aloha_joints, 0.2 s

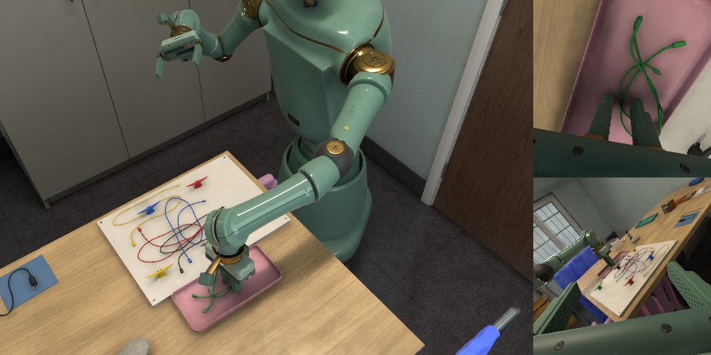R joints 18 35 11 143 -118 65 -10, 454 -168 188, 61 79 -7, 72 -59 -36, 110. L joints 98 34 -84 39 -129 106 -20, 669 400 4, 2 0 -100, 17 -99 1, 22. Torso joints 226. Base. Camera 959 939 1030, -40 -54 -74, -80 60 -1
[1.715, 0.599, -1.467, 0.678, -2.243, 1.850, -0.342, 0.20, 0.314, 0.616, 0.183, 2.495, -2.064, 1.142, -0.176, 1.00, 0.226, 0.000, 0.000, 0.000]

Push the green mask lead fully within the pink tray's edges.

[1.711, 0.589, -1.466, 0.655, -2.239, 1.845, -0.353, 0.20, 0.317, 0.616, 0.180, 2.494, -2.066, 1.142, -0.174, 1.00, 0.225, 0.000, 0.000, 0.000]
